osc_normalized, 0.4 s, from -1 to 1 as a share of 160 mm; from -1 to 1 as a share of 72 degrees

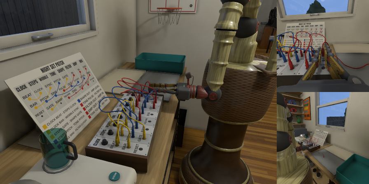R 553 182 950, 95 -30 0, -30 -95 1, 8. Base. Camera 687 1012 1318, -7 -90 -42, -100 8 0

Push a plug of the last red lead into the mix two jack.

[0.000, 0.000, -0.072, 0.000, 0.000, 0.000, 0.99, 0.000, 0.000, 0.000]
